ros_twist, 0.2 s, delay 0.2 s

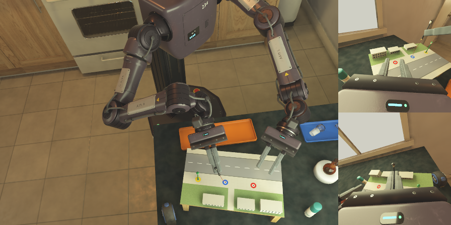R 573 -398 208, 79 -46 -41, -57 -79 -22, 1. L 667 -275 155, 15 -93 -34, -99 -16 0, 29. Camera 761 -660 1007, -46 32 -83, 69 71 -11

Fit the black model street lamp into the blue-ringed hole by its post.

right_twist: {linear: {x: 0.022, y: 0.036, z: -0.007}, angular: {x: -0.26, y: 0.21, z: -0.02}}
right_gripper: {position: 0.000}
left_twist: {linear: {x: -0.001, y: -0.001, z: 0.000}, angular: {x: 0.00, y: 0.00, z: 0.00}}
left_gripper: {position: 0.029}
